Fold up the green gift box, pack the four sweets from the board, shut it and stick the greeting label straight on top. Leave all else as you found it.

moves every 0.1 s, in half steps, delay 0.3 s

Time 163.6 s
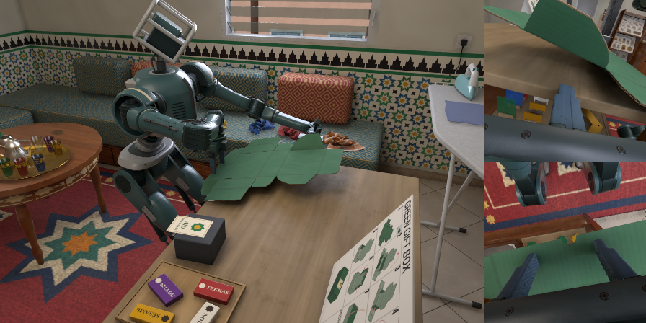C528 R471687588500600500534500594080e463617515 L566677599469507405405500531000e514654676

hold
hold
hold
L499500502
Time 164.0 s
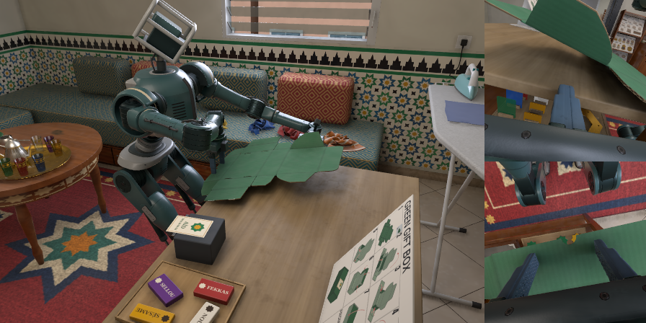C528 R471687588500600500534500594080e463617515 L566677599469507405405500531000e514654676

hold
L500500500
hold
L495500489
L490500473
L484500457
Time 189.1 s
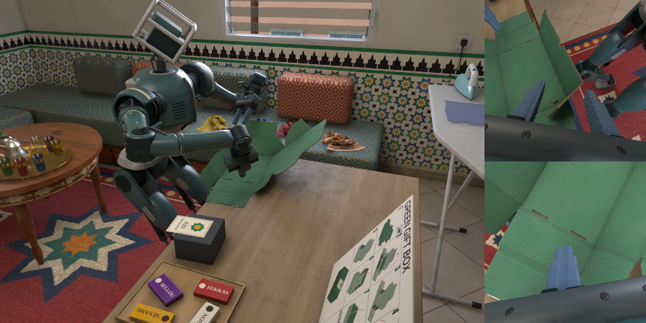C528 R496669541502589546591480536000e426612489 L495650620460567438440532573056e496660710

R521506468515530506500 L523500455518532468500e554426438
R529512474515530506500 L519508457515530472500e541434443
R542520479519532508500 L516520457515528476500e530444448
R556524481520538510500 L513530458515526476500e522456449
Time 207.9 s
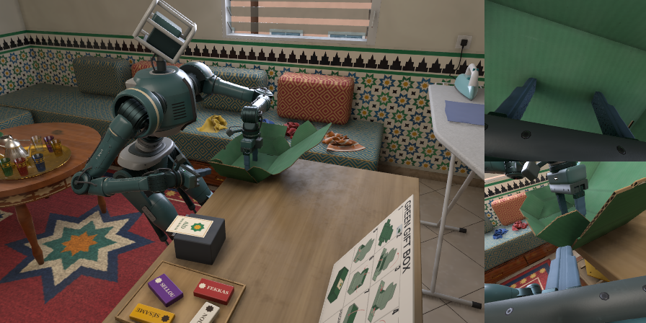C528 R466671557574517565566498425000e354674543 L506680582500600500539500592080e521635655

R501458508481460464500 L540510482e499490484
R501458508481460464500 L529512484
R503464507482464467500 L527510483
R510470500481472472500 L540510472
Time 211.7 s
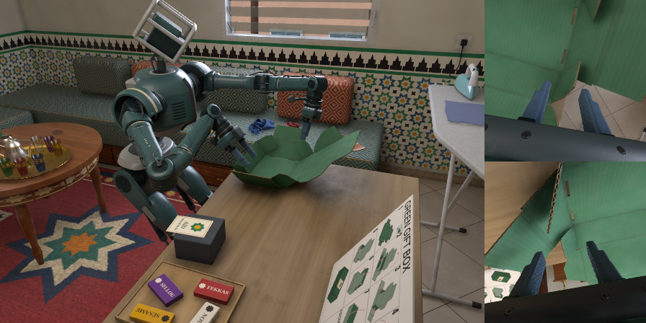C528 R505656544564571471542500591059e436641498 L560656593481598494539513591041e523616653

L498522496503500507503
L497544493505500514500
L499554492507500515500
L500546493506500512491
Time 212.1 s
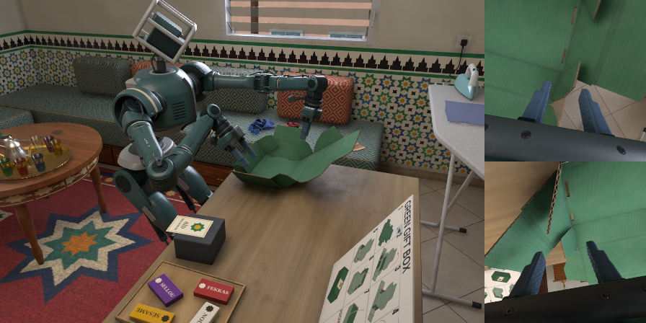C528 R505656544564571471542500591059e436641498 L560656593480598494539513591041e523616653

R500500500 L499528492508502506500
L499510492510504500500
L497498490511504495491
L496500492512504494500
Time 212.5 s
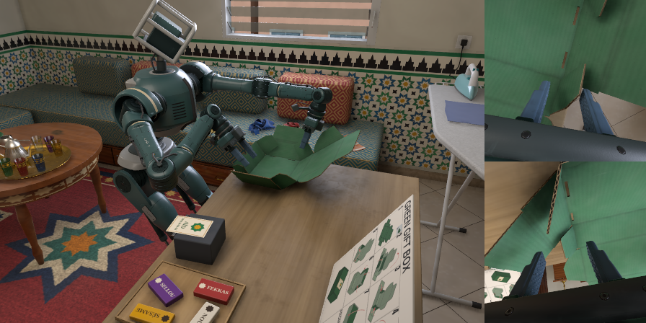C528 R505656544564571471542500591059e436641498 L559666592470596499538513592039e521619645

L496500492512504494491
L496498492512504494500
L498498496508502496492
hold
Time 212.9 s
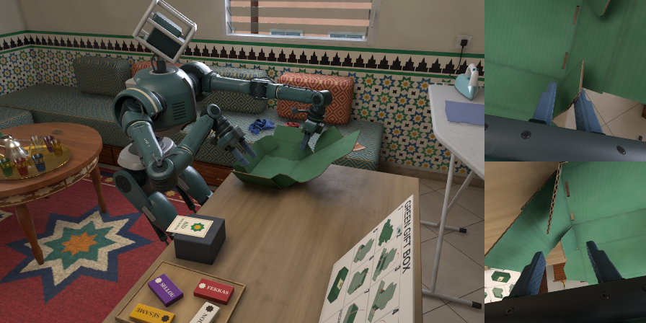C528 R505656544564571471542500591059e436641498 L559666590473596507541504591022e518618637

L500500500500498500496
hold
L500500500500500500497
hold
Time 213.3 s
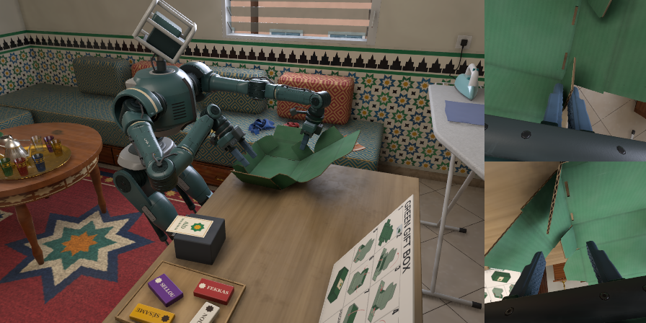C528 R505656544564571471542500591059e436641498 L558666589476596512542499591009e517617634

hold
hold
L497502500496500492500
L493504503492500484500
L487504508488500476500
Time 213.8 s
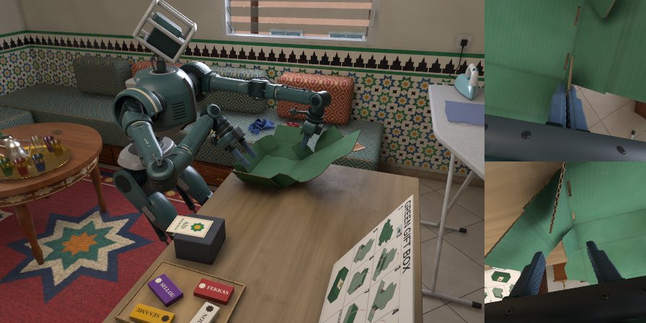C528 R505656544564571471542500591059e436641498 L558666589476596512542500591002e517617634

L484506508487500471500e525516602
L481508509486500468500
R500502500 L480510510485500467500
R499522502e494496495 L480512510485502467500
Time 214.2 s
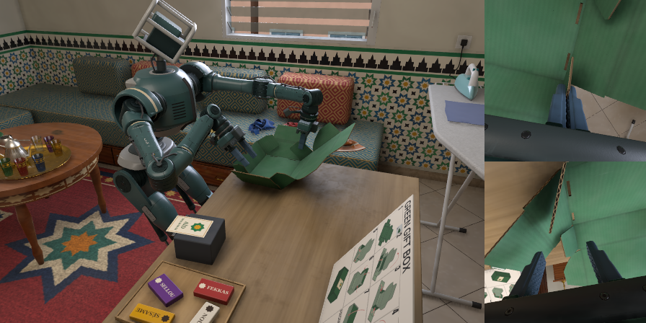C528 R505656544564571471542500591059e436641498 L556666590489599505542500591002e522620647

R498548503498500499491e486498492 L480514510485502467500
R499556504 L481516509486500468500
R504552505 L480516508486500468500
R510544507502500501491 L483518507486502468500
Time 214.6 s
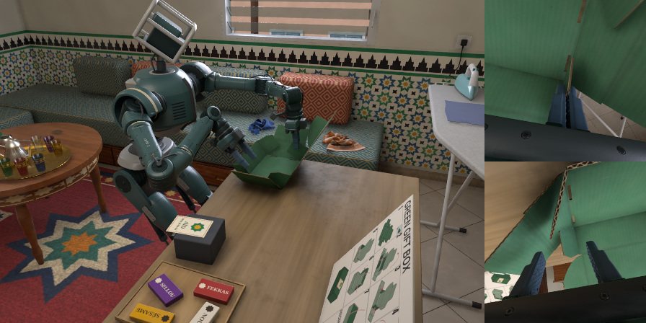C528 R505659545564571471542500591059e435641498 L553666592515599493542500591002e524623665

R516538509 L484518508487502471500
R519534511500500500491 L486518505489500475500
R521530508 L489514505491500481500
R524520500500500500495 L493512503497502490500
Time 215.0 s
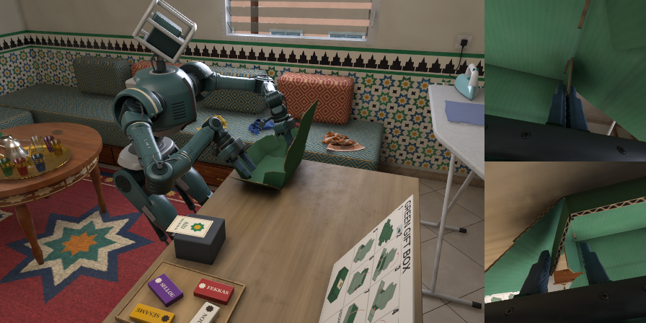C528 R506669546564571470542500591041e433644498 L549668593539590482541500591002e524626677

R530508492
R535502486 L497506500502500501500
R537506482
R537508482 L498506499
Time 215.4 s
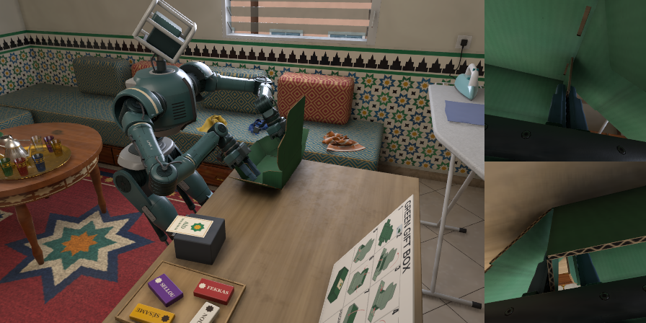C528 R511674547564570470542500591027e435646500 L548670594550583477542500591002e522629682

R536512484
R535512486
R532514486498500499491
R524512488
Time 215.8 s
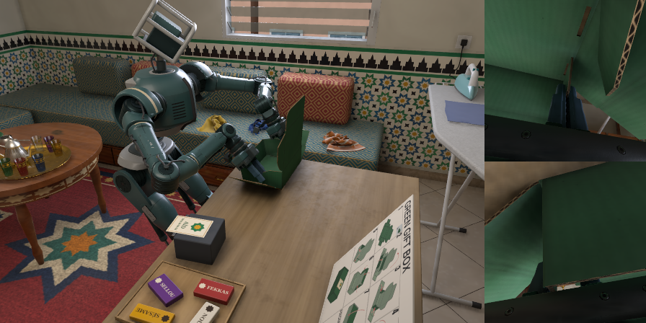C528 R518674543564571471542500591027e437645501 L548670594551583477541500591002e522629682

R513512492498502499491
R506510495500502497492
R502510497500500497495
hold
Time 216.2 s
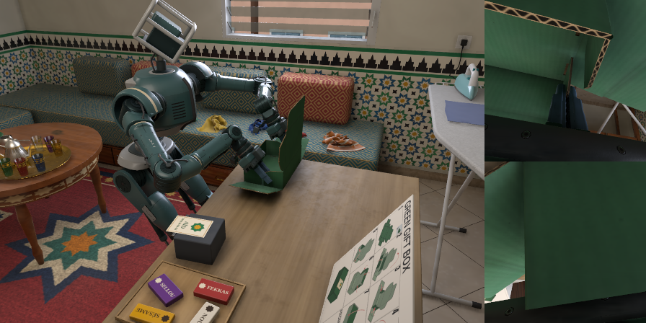C528 R523675542564571471541500591018e439645501 L548670594550583477541500591002e522629682

hold
hold
hold
R501502498
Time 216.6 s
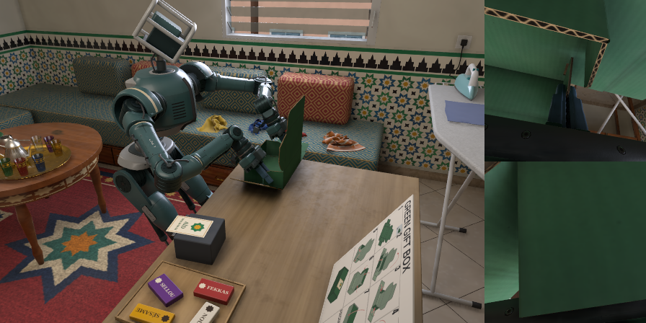C528 R524675541564571470542500591009e439645502 L548670594550583477541500591002e522629682

R500496500
hold
R502498501500498497496
hold
R501502498500500500500
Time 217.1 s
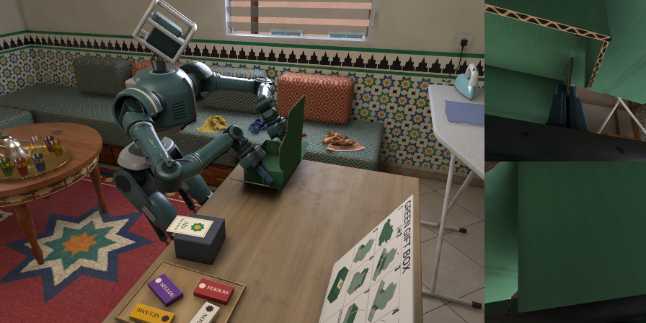C528 R524675541564571470542500591009e440645502 L548670594550583477541500591002e522629682

R501502498500500500497
hold
hold
L498506499502502501524
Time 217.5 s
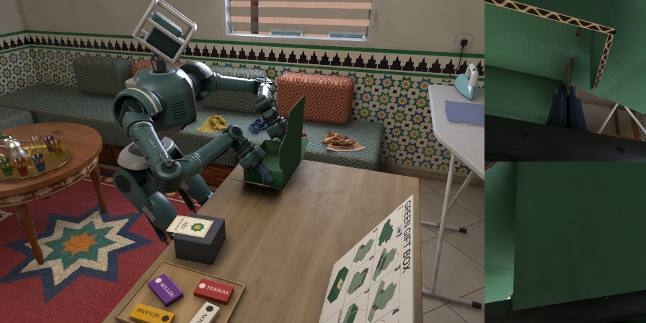C528 R524675541564570470542500591003e439644502 L548670594550583477541500591002e522629682

hold
hold
hold
R500502500
hold
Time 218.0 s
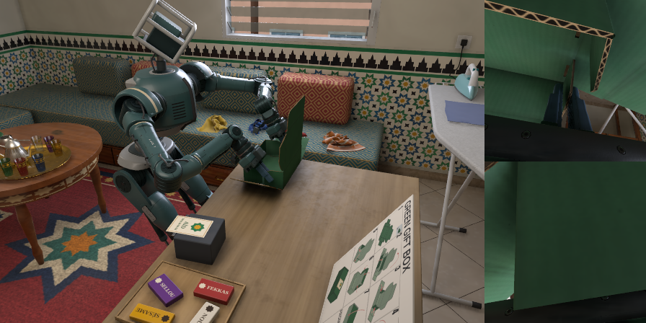C528 R524675541564570470542500591002e439644501 L547670594550584477542500591009e522629682

L500496500
L488476506
L476454512499500502500
L473444517496500505500
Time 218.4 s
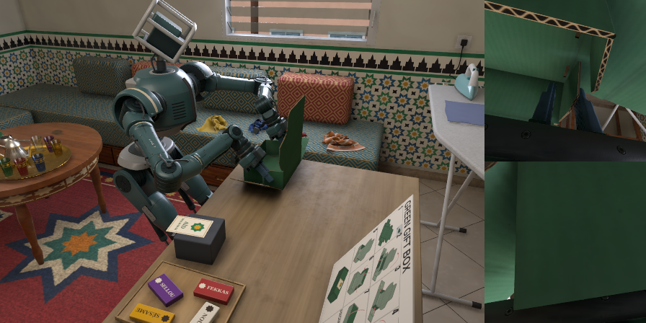C528 R524675541564570470542500591002e439644501 L547671594550584477542500591026e522629682

L478446521495502511500
L486454522490504517500
L497458525485506524500e489482553
L502462528482508529500
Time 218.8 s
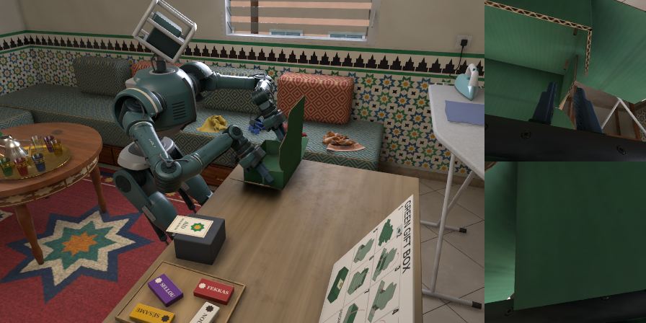C528 R524675541564570470542500591002e439644501 L543661597548584476542502591026e522626684

L507464535481510530500
L512472541479510532500
L518478547478510534500
L525482555477510535500
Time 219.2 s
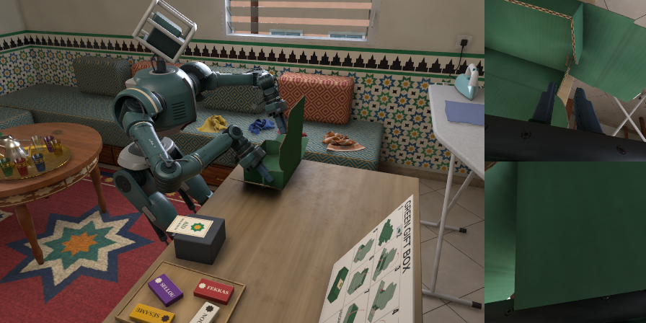C528 R524675541565570470542500591002e439644501 L542652602531588464545520587026e520623693

L530488561477510535500
L530496561477510532500
L528504557478510531500
L526516553481508530500
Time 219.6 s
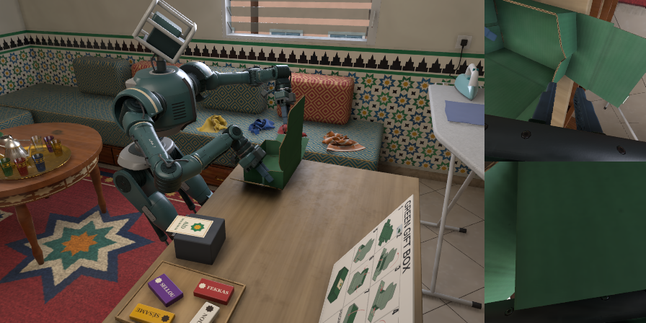C528 R524675541565570470542500591002e439644501 L546647613506585448543544578026e515624706

L522528548483508527500
L521544547484508526500
L521554547485508524500
L518554540486506522500
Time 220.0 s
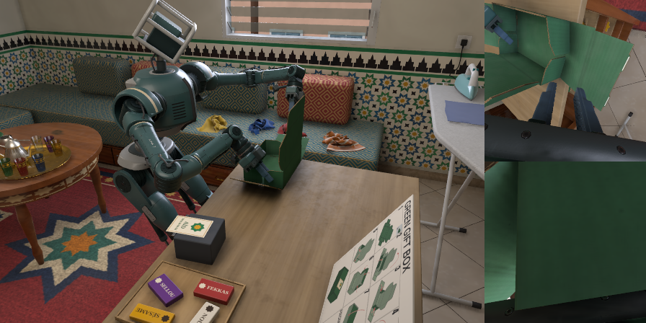C528 R524675541564570470542500591002e439644501 L552649625484575436536565567026e510627712

L515544531488504516500
L507528517494502508500
hold
L500500500
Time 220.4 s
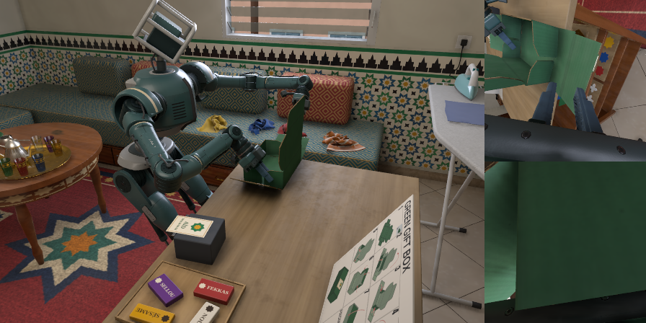C528 R524675541565570470542500591002e439645501 L556659634469564429527577558026e509632712

hold
L502504501500500500511
L502522504498500503500
L503542507495500504500
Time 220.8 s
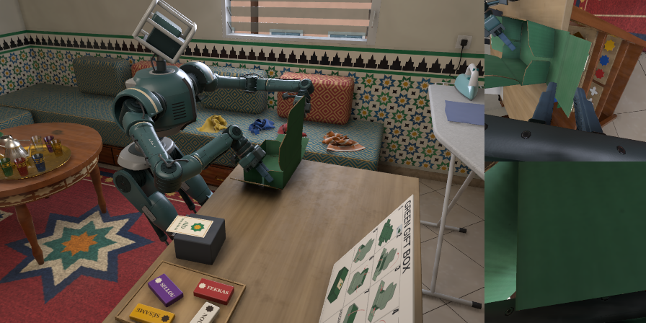C528 R524675541565570470542500591002e439645501 L557662636468562428526579556026e509634711

L497544500495498504500
L492534487495498504500e497508500
L480524463493500503500
L471516447492500501519
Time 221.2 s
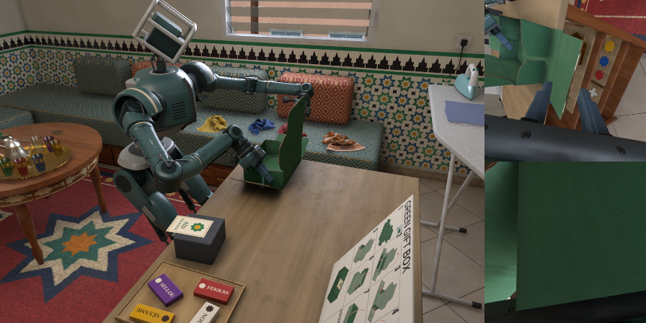C528 R524675541565570470542500591002e439645501 L557667637467560427524580554037e509636711

L470506446492500504500
L476494455492500504517
L478486462493500503500
L477482464494500501500
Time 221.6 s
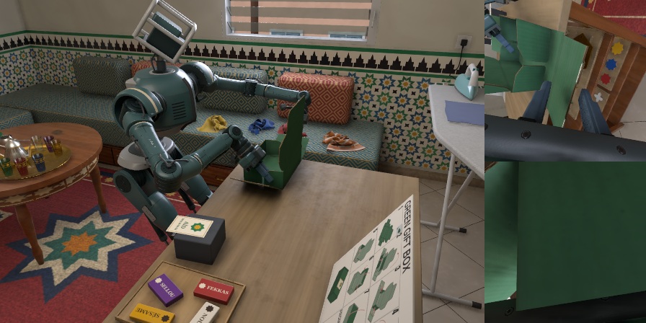C528 R524675541565570470542500591002e439645501 L553672628466555424522583550045e508638711

L477474456496500502500
L476470448
L474470440
L471474435
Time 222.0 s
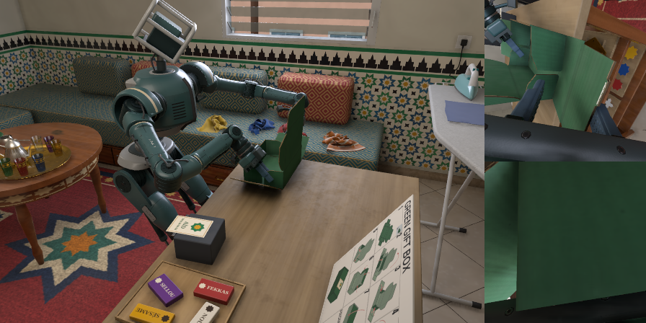C528 R524675541565570470542500591002e439645501 L548669620465551422521586547058e508640710

L475482442500500500500
L479488453504500498500e513492482
L486494465512500494500
L488502472523500489500
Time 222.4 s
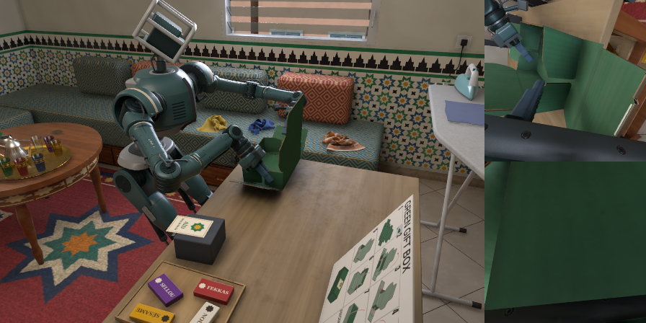C528 R524674540564571470543499590003e439644501 L543663609465552422521586547059e510640707

L488504472529500487500
L488506472532500486500
L488506472533500485500
L488508472533500485500
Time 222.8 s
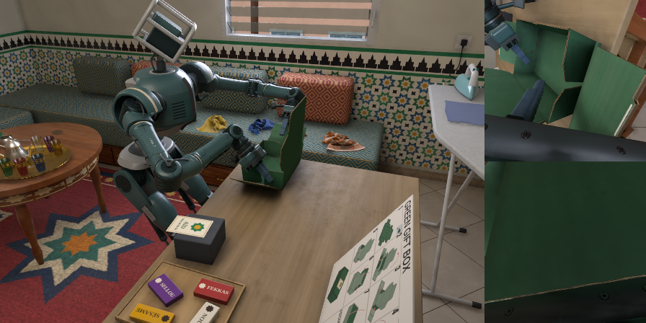C528 R524674541563571469543500590002e439644502 L540661604467560427524580555057e513637703

L487512473533500485500
L490514476533500485500
L492514480528500488500
L494512484521500491500
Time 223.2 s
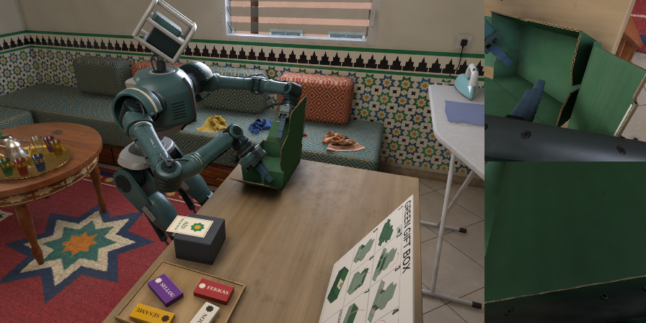C528 R524674541563571469543501590002e440644502 L538661598476581447533559574057e518630695

L497514488516500492500e509482470
L498516489514500491495
L500520493512498487500
L502526494512500484500
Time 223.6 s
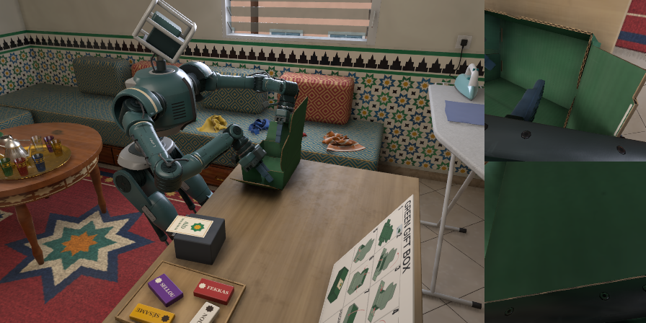C528 R524674541563571469543500590002e440644502 L536661594483591463537541583057e522626686

L502528494511500481500
L505530494510500480494
L506532492507500480500
L508536489505500479500
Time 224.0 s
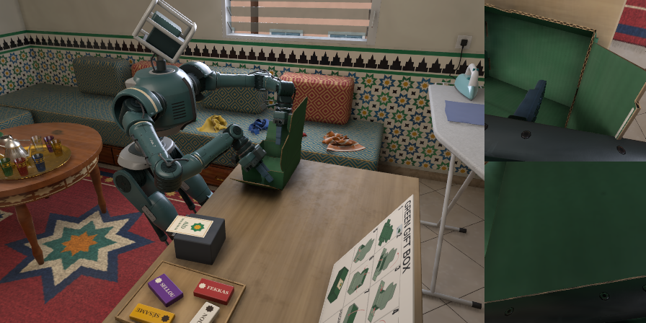C528 R524674541563571469543501590002e440644502 L537662594493596472540529587054e523622682

L509538487505500476500
L508542489505502476492
L507550490501500471500
L509556491497500466500
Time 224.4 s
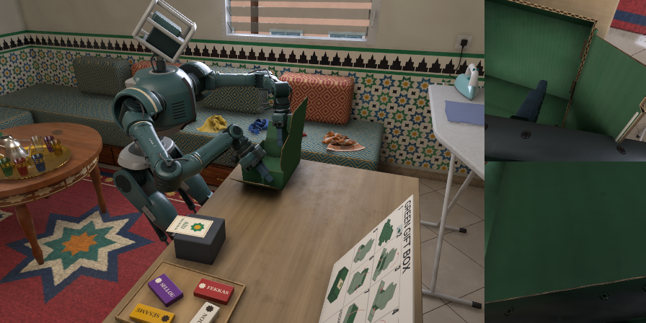C528 R523674541563571469543501590002e439644502 L539663593505598479541517590051e524620679

L506562492497500463491
L505570494495500462500
R504504498500500500500 L504504498500500503500
L498504499500500510500
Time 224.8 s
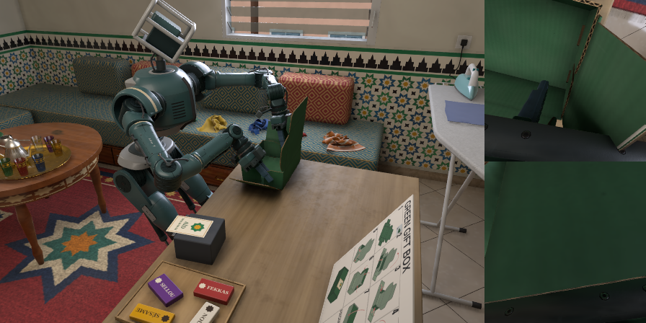C528 R523674541563571469544501590002e440644502 L543663593522596484540506591046e524618677

R504502498500500500500
L503516500493502485507
hold
hold
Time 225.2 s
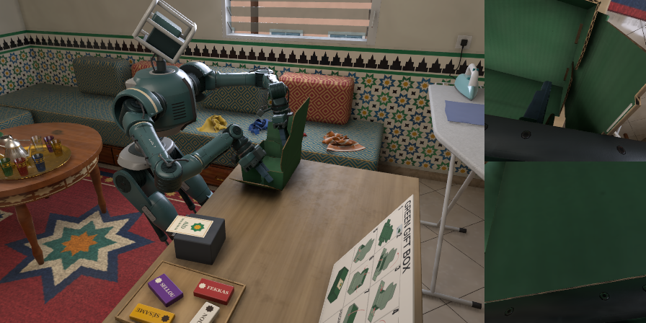C528 R523674540563571469544500590002e439644501 L543662593520597487539504592039e524617674

hold
L493490503
L488464506
L487438508
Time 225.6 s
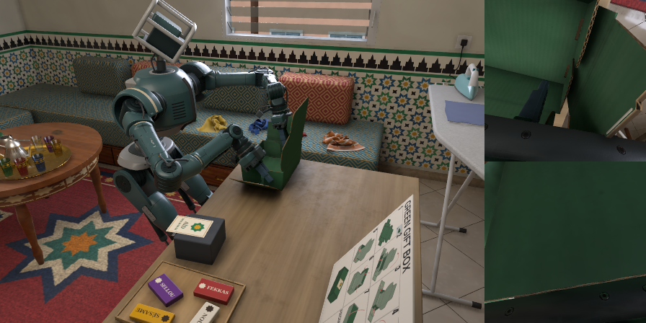C528 R523674540563571469544500590002e439644501 L544662593523596486540504592046e524617676

L485428511500500497497
L485424511500500500497
L486426509500500500491
L489442509500502500500e496466505
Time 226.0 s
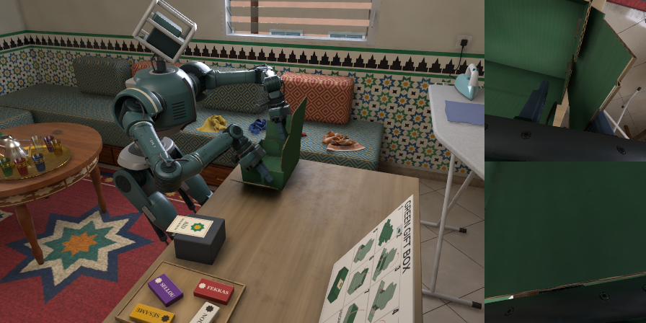C528 R523674540563571470544499590002e439644501 L541653595524596485540505592045e524614677

R501504498 L490460510502506501495
L496484516505514506500
L499498522507522510500
L501508526511530513500
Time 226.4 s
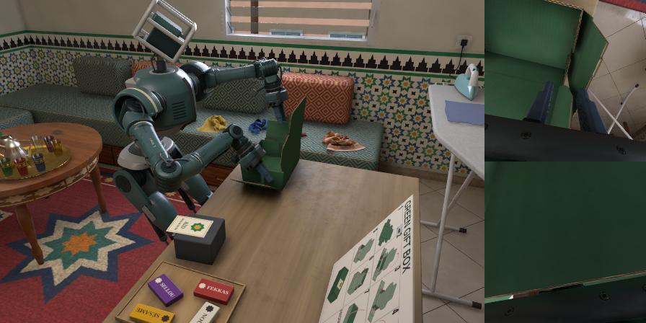C528 R523674540563571469543500590002e439644501 L538639597524596484541505591030e524607678

L502508528511532513500
L506508526511534513500
L511506523511534513500
L520506517512534514500
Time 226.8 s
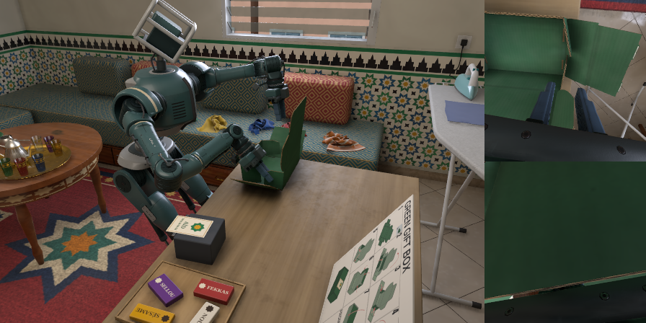C528 R524674541563571469543500590002e439644502 L537638602515598487556503583030e523607680

L525506510512534514500
L529506508512534514500e502486477
L531502508511532513500e500474476
L526500504507526510500e500480480
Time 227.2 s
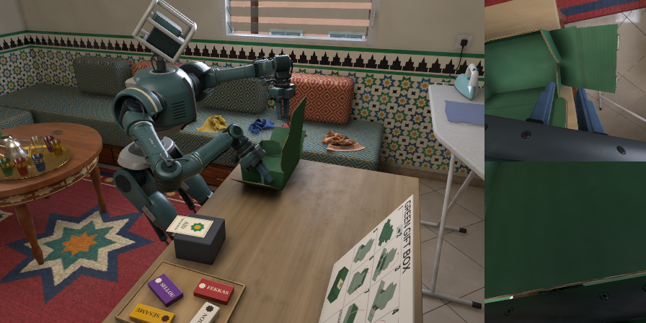C528 R524674541563571469544500590002e439644502 L540639606503600492575503567030e523608681

L520502502507520507500e500486480
L512502501e501490486
L504500501502504501500e498494499
hold
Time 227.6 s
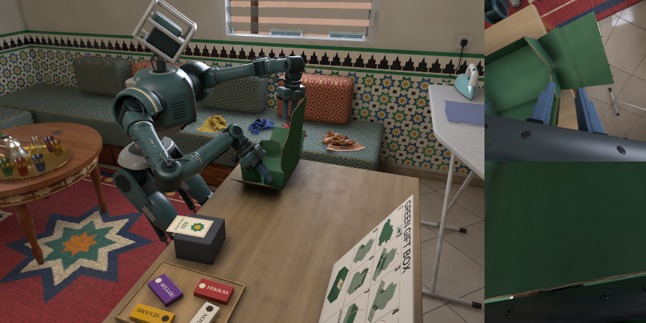C528 R524674541563571469544500590002e439644502 L546640607493600499587507550030e524604676

hold
L508500479501496498494
L516498460502494497500
L518498451502494497500
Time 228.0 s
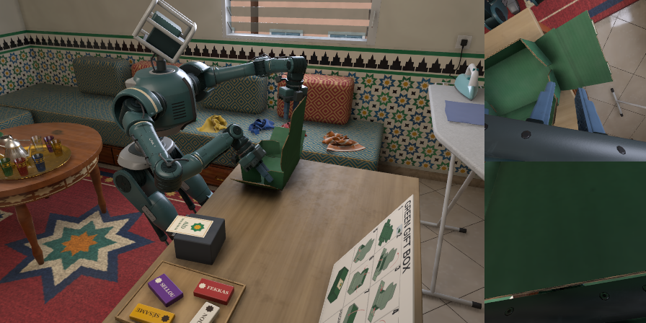C528 R524674541563571469544500590002e439644502 L547640607492600501588507547030e523603675

L516500457
L510500473500498497500
hold
hold
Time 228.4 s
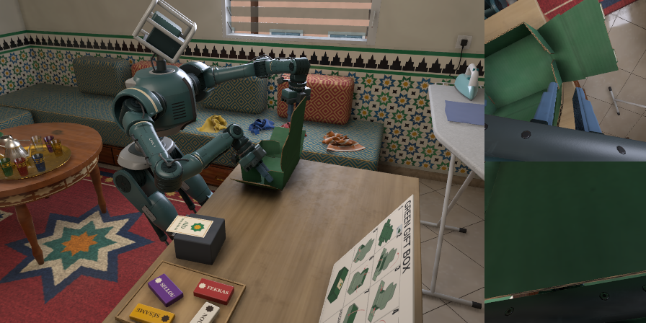C528 R524674541563571469544500590002e440644502 L549640600493600502586505550024e524602667

L502502501500498500493
hold
hold
L500500500500500500494
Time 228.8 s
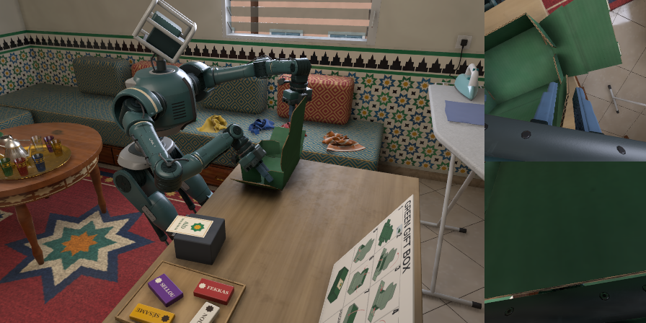C528 R524674541563571469543500590002e439644502 L550640598494600502586504550024e523602663

hold
hold
L501500498500502500497
L501500498500502500497
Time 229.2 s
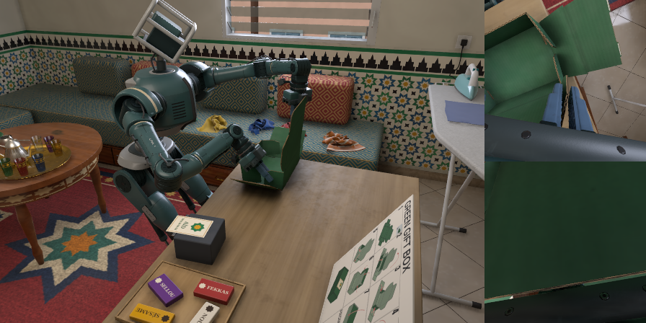C528 R524674541563571469543500590002e439644502 L550640598494600502586504551011e523602663

L500500500500500500497
hold
L502502501500500500500
L506502502500510500500
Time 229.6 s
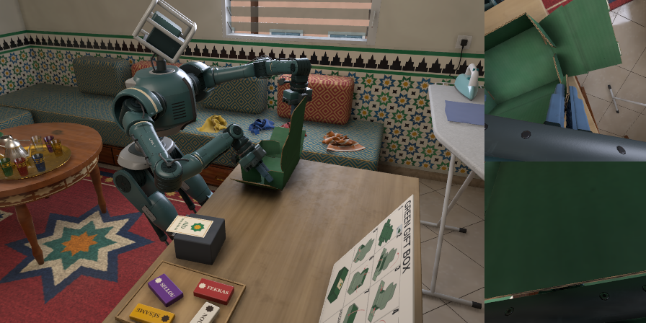C528 R524674541563571469544500590002e439644502 L550640598494600502586504550003e523602663

L509502504500520500500
L511502505498528499504
L513502507497534498500
L515502506498538496500
